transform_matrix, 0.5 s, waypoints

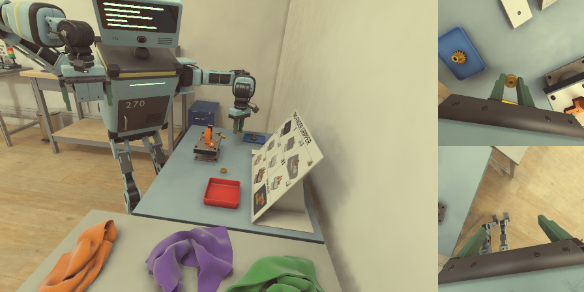R 407 -288 293, 0 0 -100, 0 -100 0, 110. L 446 351 87, 0 -1 -100, 6 -100 1, 24. Base. Camera 1234 -396 531, -70 56 -45, 60 80 7
right matrix: 1.000 0.000 0.003 0.407 0.000 -1.000 0.001 -0.288 0.003 -0.001 -1.000 0.293; gripper: 0.110
left matrix: 0.998 0.056 0.000 0.446 0.056 -0.998 -0.007 0.351 0.000 0.007 -1.000 0.087; gripper: 0.024
base: 0.000 0.000 0.000

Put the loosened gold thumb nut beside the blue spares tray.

left matrix: 0.984 -0.176 -0.001 0.452 -0.176 -0.984 -0.002 0.373 0.000 0.002 -1.000 0.022; gripper: 0.014
